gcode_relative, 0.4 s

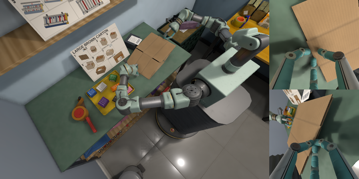R 595 -152 902, 2 81 -58, -1 -58 -82, 0, tips 0 -8 146, 8 3 147, -4 5 145. L 509 249 840, 22 -53 -82, 31 -76 57, 24, tips 0 20 147, 17 -11 147, -16 -11 146. Base. Camera 10 579 1782, 35 -21 -91, -60 -80 -5

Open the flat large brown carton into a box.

T1 G91 G1 X-7.7 Y38.4 Z45.3 A-0.3 B-0.2 C1.7 S0.0
T1 M100 (thumb) 0.0 9.5 -4.8
T1 M100 (index) -9.8 -6.3 -7.8
T1 M100 (middle) 10.8 -5.9 -6.7
T2 G91 G1 X-0.1 Y2.9 Z2.5 A-6.8 B-2.3 C0.1 S28.7
T2 M100 (index) 0.2 1.0 -1.3
T2 M100 (middle) -1.5 1.2 0.6
